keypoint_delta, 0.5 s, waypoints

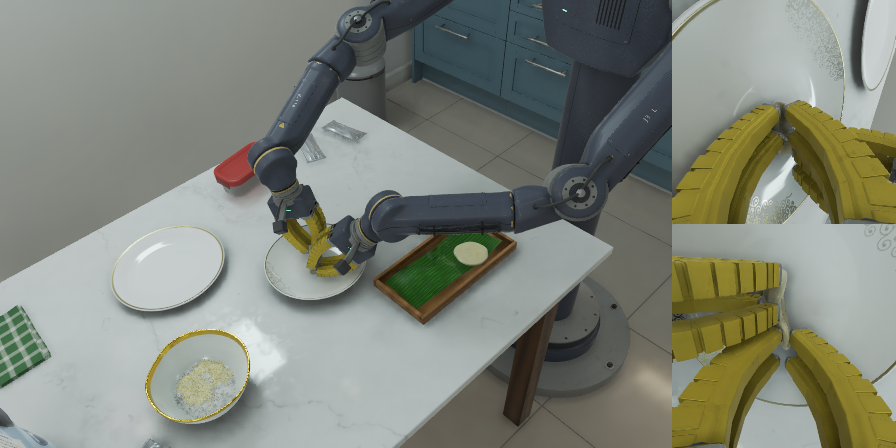R -148 960 934, 25 96 -14, -92 28 26, 5. L -142 962 880, -72 68 14, -66 -73 19, 4. Camera 986, -7 69 72, 100 10 0

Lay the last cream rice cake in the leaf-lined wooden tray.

R500501500487506503477504506 L500502500497497501503503499
